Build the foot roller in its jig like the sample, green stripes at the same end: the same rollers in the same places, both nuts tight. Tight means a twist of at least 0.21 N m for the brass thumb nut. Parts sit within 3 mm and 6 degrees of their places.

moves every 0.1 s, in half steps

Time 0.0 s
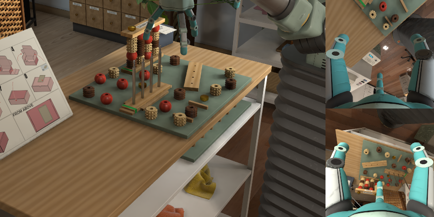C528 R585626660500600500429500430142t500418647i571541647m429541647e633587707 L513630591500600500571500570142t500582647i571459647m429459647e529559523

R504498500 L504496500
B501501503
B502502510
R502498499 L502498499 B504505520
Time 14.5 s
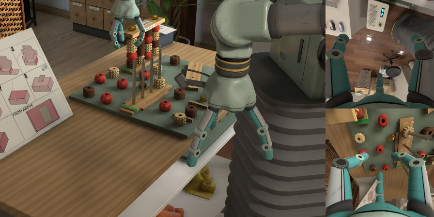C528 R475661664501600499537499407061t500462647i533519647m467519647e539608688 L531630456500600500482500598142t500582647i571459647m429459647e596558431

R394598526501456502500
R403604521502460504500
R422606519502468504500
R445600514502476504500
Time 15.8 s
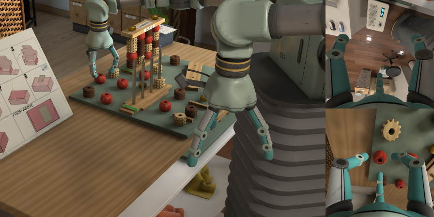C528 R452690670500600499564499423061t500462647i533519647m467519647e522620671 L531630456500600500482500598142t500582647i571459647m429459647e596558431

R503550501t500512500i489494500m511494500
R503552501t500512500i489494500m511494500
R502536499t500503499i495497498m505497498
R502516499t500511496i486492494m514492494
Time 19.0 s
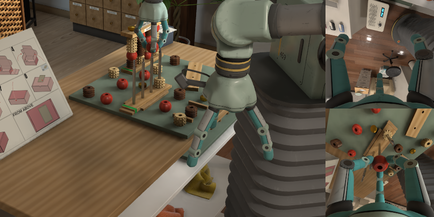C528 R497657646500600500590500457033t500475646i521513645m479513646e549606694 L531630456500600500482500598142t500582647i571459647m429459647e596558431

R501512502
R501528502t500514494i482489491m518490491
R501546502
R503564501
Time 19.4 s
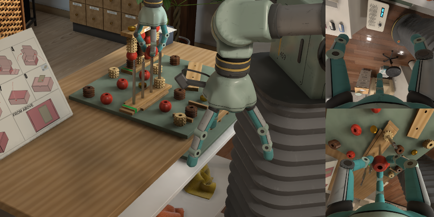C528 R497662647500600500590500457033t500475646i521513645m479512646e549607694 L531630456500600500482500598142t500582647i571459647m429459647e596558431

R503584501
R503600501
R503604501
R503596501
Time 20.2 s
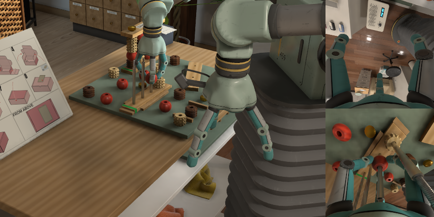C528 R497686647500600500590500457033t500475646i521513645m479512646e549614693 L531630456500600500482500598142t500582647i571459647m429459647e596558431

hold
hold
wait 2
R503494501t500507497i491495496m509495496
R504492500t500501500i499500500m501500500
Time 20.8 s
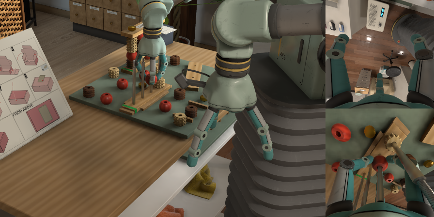C528 R497686647500600500590500457034t500475646i522513646m479513646e549614693 L531630456500600500482500598142t500582647i571459647m429459647e596558431

R504490500t500499500i501501500m499501500
R502486499t500497500i502501500m498501500
R502468499t500496500i503501500m497501500
R502444499t500492500i507504500m493504500
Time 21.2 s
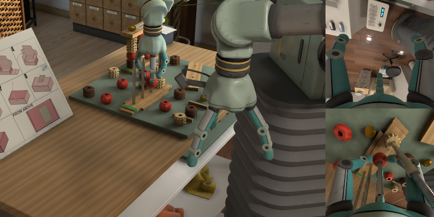C528 R497683647500600500590500457041t500471646i525515646m476514646e549613693 L531630456500600500482500598142t500582647i571459647m429459647e596558431

R503408501t500490500i509505500m491505500
R502378499
R502362499
R501364502499496498500
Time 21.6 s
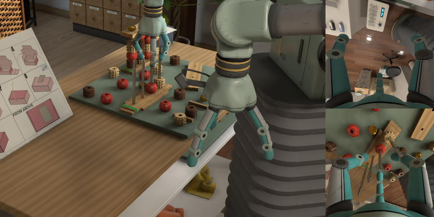C528 R497669647499600500590501457059t500462646i532519646m468519646e550609694 L531630456500600500482500598142t500582647i571459647m429459647e596558431

R488386513499486498500i501500501
R473414527501472497500
R460446540501460497500m499500500
R452468546503454496500
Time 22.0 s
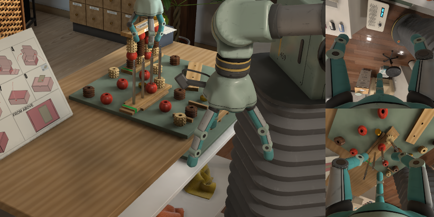C528 R493653651501600500596499471060t500462646i533519647m467519646e548605693 L531630455500600500482500598142t500582647i571459647m429459647e596558431

R447484551503450496500
R446494554503448496500
R446502554503448496500
R446506554503448496500
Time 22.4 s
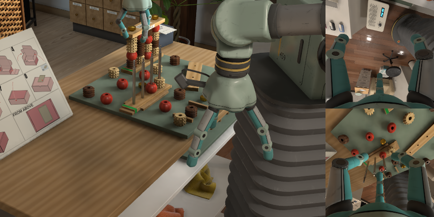C528 R484652659503600502600497497061t500462646i533519647m467519646e545603691 L531630456500600500482500598142t500582647i571459647m429459647e596558431

R446510554502448499500
R446516554501448497500
R446520554501448497500
R448526553501448497500
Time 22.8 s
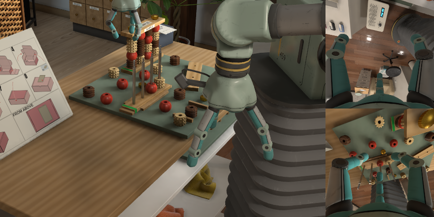C528 R475655667504600503597495525061t500462646i533519647m467519646e540602688 L531630456500600500482500598142t500582647i571459647m429459647e596558431

R448532553501448497500
R449540555501448497500
R449554555502448495500
R452570555502448495500
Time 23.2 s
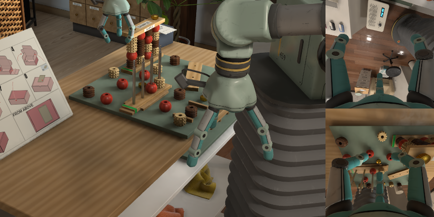C528 R467662676506600505586492550061t500462646i533519647m467519646e535603684 L531630456500600500482500598142t500582647i571459647m429459647e596558431

R460594549501456497500
R471614541501464497500
R488622530500478500500
R500614518
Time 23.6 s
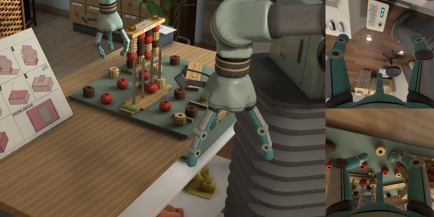C528 R462677681507600506576491565061t500462646i533519647m467519646e528610679 L531630456500600500482500598142t500582647i571459647m429459647e596558431

R505588511
R506562504
R505534502
hold
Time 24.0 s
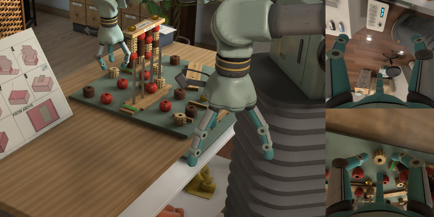C528 R462689683507600506575491566061t500462646i533519647m467519646e528616678 L531630456500600500482500598142t500582647i571459647m429459647e597558431

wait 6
R504496498
hold
hold
hold
R504520498t500507501i492496500m507496501
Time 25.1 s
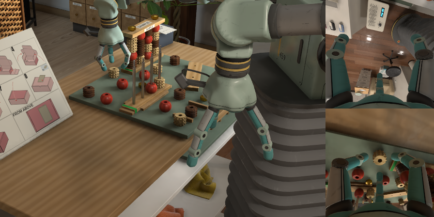C528 R463690683506600506575491566061t500462646i533519647m467519646e528616678 L531630456500600500482500598142t500582647i571459647m429459647e596558431

R504540500t500511501i489494500m510495501
R506542499t500511500i489494499m510494500
R504528500t500504499i495497499m505497499
Rt500511496i486492494m514492494
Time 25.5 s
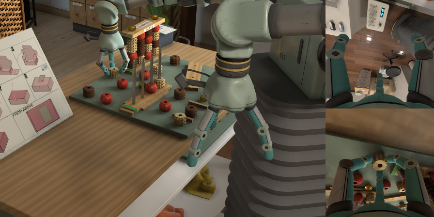C528 R463696683506600506575491566038t500473647i523513646m476514647e528619678 L531630456500600500482500598142t500582647i571459647m429459647e596558431

Rt500503499i497498499m504498499
Rt500509497i490494496m511494496
Rt500516494i481489491m520489491
R502496499t500519492i477487487m524487487
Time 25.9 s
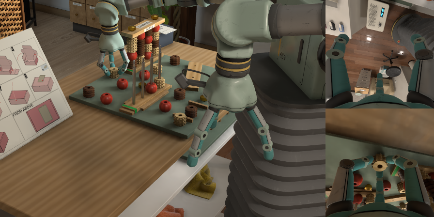C528 R463696683506600506575491566033t500475646i521512646m478512646e528619678 L531630456500600500482500598142t500582647i571459647m429459647e596558431

R502490499t500517492i478487488m522487488
R503470496t500516493i480488489m520488489
R505446488t500515494i481489490m519489490
R514416470502506499500t500514494i482489491m519489491
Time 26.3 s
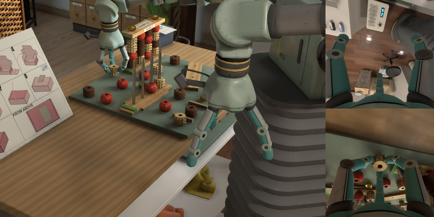C528 R463692682506600506575491566033t500475646i521512646m478512646e528618678 L531630456500600500482500598142t500582647i571459647m429459647e596558431

R526396449502510499500m518489491
R539386427500514500500i483490491m518490491
R548388413500518500500t500513495i483490492
R556394405500520500500
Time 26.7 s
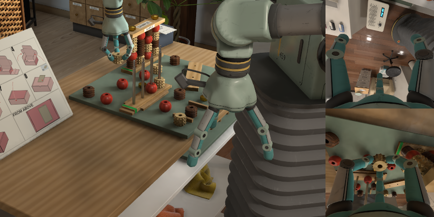C528 R468676672506600506579491560033t500475646i521512646m478512646e533610683 L531630456500600500482500598142t500582647i571459647m429459647e596558431

R559402399500522500500
R564408394499524498500
R566414391499524498500i484490492m517490492e505464502
R570420389499524498500
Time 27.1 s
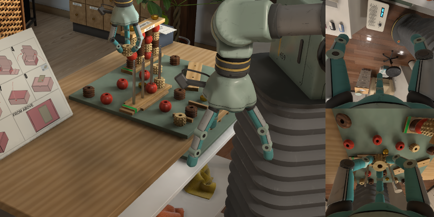C528 R478662655507600505586491550033t500475646i521512646m478512646e536604685 L531630456500600500482500598142t500582647i571459647m429459647e596558431

R572430388499524498500
R567446393499524498500
R560464405499522498500t500513495i484491492m516491492
R544486431500516500500
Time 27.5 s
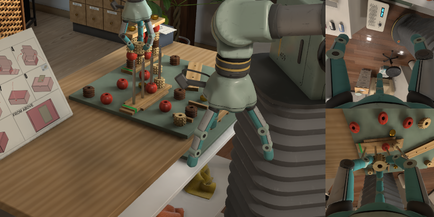C528 R488654639508600504592491539033t500475646i521512646m478512646e536601685 L531630455500600500482500598142t500582647i571459647m429459647e596559431

R530504456
R516510479
R509508491499502498500
hold
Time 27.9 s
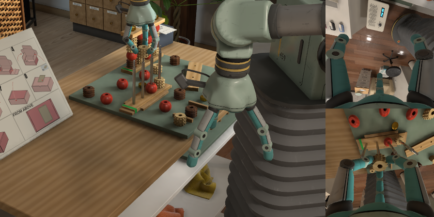C528 R490655635508600504593491536033t500475646i521512646m478512646e535602684 L531630455500600500482500598142t500582647i571459647m429459647e596559431

R502498499
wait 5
R501498502
hold
hold
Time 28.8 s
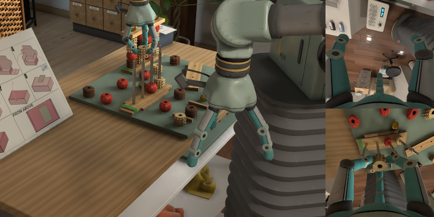C528 R490655635509600504593491536033t500475646i521512646m478512646e534602684 L531630455500600500482500598142t500582647i571459647m429459647e596559431

hold
R503514501501500502500
R504530503
R505552502
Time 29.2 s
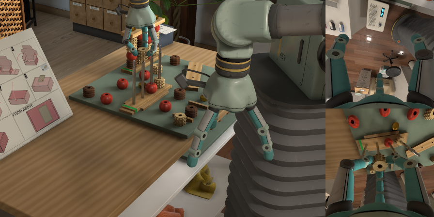C528 R490657636508600504593491536033t500475646i521512646m478512646e534603684 L531630455500600500482500598142t500582647i571459647m429459647e596559431

R504570503
R503590501
R503606501
R503610501
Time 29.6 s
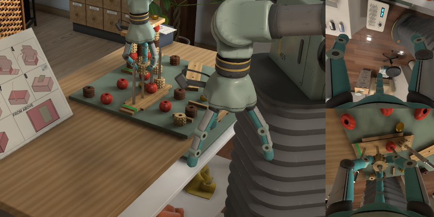C528 R490672636508600504593491536033t500475646i521512646m478512646e535608684 L531630455500600500482500598142t500582647i571459647m429459647e596559431

R503602501
R503580501
R503556501
R502532499
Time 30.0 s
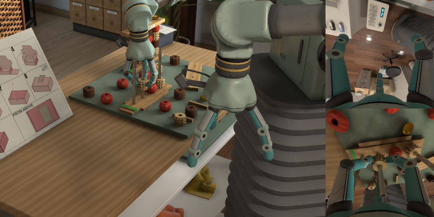C528 R490685636508600504593491536033t500475646i521512646m478512646e534615684 L531630455500600500482500598142t500582647i571459647m429459647e596559431

hold
hold
hold
hold
R502494499t500510496i488493495m512493495
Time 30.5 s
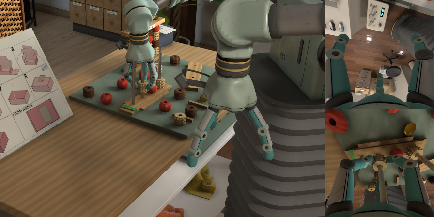C528 R490686636508600504593491536033t500475646i521512646m478512646e534616684 L531630455500600500482500598142t500582647i571459647m429459647e596559431

R500492500502502499500t500503499i496498499m504498499
R500490500t500499500i501500500m499500500
R500486500t500498500i502501500m498501500
R502468499t500497500i503501500m498501500
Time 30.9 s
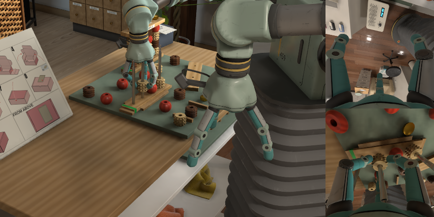C528 R490685636508600504593491535038t500473646i523513646m476513646e534615683 L531630456500600500482500598142t500582647i571459647m429459647e596559431

R502442499t500496500i503502500m497502500
R500408500t500490500i509505500m492505500
R494380501500504500500i509505500m492505500
R478368504500514500500t500494500
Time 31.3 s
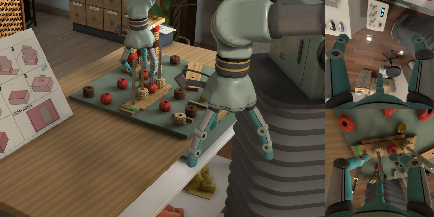C528 R489672636508600504594491534056t500463646i531518646m469518646e534610684 L531630455500600500482500598142t500582647i571459647m429459647e596559431

R457374508499526503500m497502500
R436404512500536504500t500499500
R420440515501544506500
R412478517501548506500
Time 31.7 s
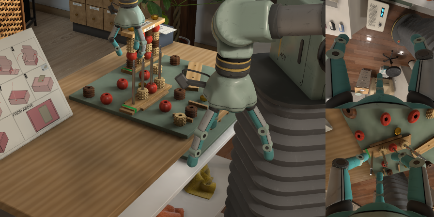C528 R479657638506600503598493516060t500462646i533519646m467519646e531604681 L531630455500600500482500598142t500582647i571459647m429459647e596559431

R409504519501550506500
R408528517501552506500
R407544520501552506500
R407562520501552506500
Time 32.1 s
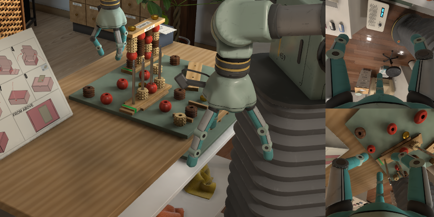C528 R464662640504600501599496489060t500462646i533519646m467519646e524605675 L531630455500600500482500598142t500582647i571459647m429459647e596559431

R409574519501550506500
R411590518499550507500
R417602517499546507500
R431608514501540506500
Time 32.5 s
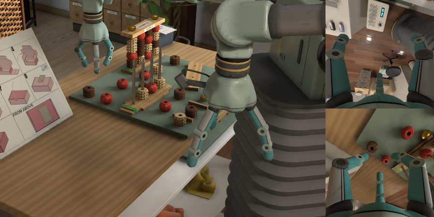C528 R452673642502600500594498466060t500462646i533519646m467519646e517613666 L531630455500600500482500598142t500582647i571459647m429459647e597559431

R450604512500530504500
R472584507
R488560504
R498534501
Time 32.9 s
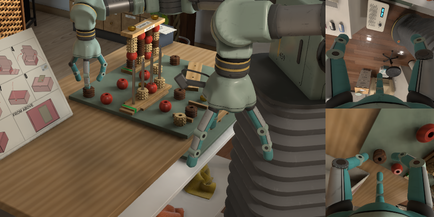C528 R445689644501600500589499454060t500462646i533519646m467519646e513621659 L531630455500600500482500598142t500582647i571459647m429459647e597559431

hold
hold
R502498499
hold
hold
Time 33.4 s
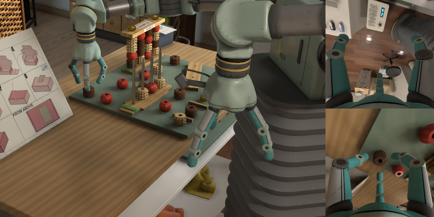C528 R445690644501600500589500454060t500462646i533519646m467519646e513622658 L531630455500600500482500598142t500582647i571459647m429459647e597559431

R502516499501500502500t500508500i493496500m507496500
R504534498t500511500i490494500m510494500
R504538498t500511500i490494500m510494500
R504526498t500502499i497498499m503498499
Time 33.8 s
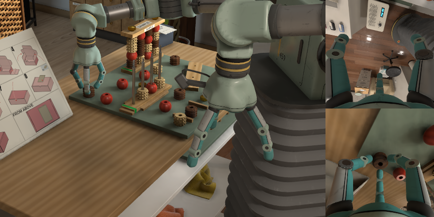C528 R444695644500600501589500454039t500473646i524514646m476514647e513624658 L531630455500600500482500598142t500582647i571459647m429459647e597559431

Rt500509497i488493495m512493495
Rt500518493i478488489m522487489
Rt500523490i473484484m528484484
Ri474485485
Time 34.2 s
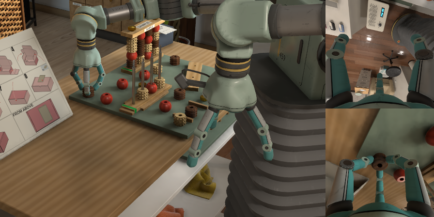C528 R444696643500600500589500454033t500476645i521512645m479512645e513625657 L531630455500600500482500598142t500582647i571459647m429459647e597559431

R503496501
R503490501m525485485
R504472500
R506448499
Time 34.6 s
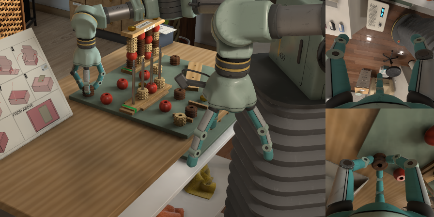C528 R444694643500600501589500454032t500476645i521512645m479512645e513625658 L531630455500600500482500598142t500582647i571459647m429459647e597559431

R517416494
R527390487500502500500
R545376478
R560374472500504500500
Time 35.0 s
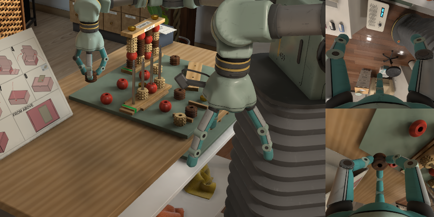C528 R448678641499600501588501453032t500476645i521512645m479512645e515617663 L531630455500600500482500598142t500582647i571459647m429459647e597559431

R572380466500504500500
R583388461500506500500
R592396456
R599404453499506498500
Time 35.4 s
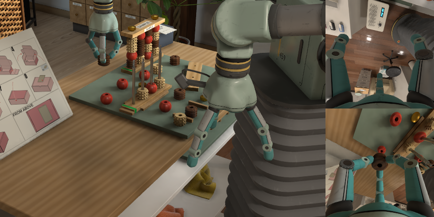C528 R461661635499600501587501451032t500476645i521512645m479512645e521608671 L531630455500600500482500598142t500582647i571459647m429459647e597559431

R606412449499506498500
R609424445499506498500
R605444450499506498500
R592468456499506498500
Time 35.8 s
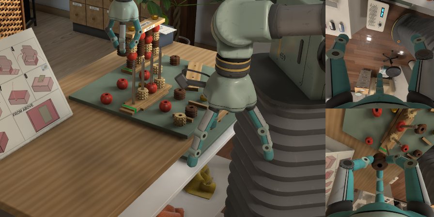C528 R477650628499600501585501448032t500476645i521512645m479512645e526604676 L531630455500600500482500598142t500582647i571459647m429459647e597559431

R567492469
R541508479
R520512490i474487486m525485486
hold
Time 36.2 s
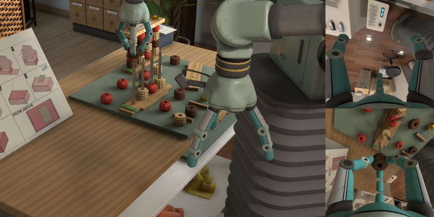C528 R483651624500600500585501447032t500476645i521512645m479512645e528604678 L531630455500600500482500598142t500582647i571459647m429459647e596559431

hold
hold
Ri476486486m525486485
Rt500519491i477486487m525486486
R503500501
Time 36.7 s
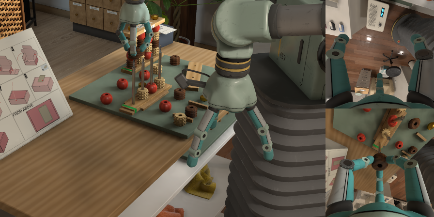C528 R483651624500600500585500447033t500476645i521512645m479512645e528605678 L531630455500600500482500598142t500582647i571459647m429459647e596559431

R504514503
R502532504
R504548503
R504562503
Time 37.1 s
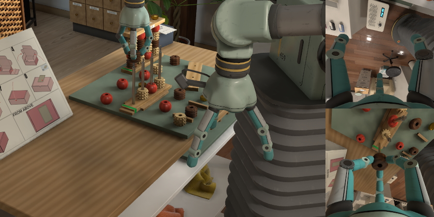C528 R483655625500600500585500447033t500476645i521512645m479512645e528607678 L531630455500600500482500598142t500582647i571459647m429459647e596559431

R503582501m524486486
R503600501
R503610501
R503608501
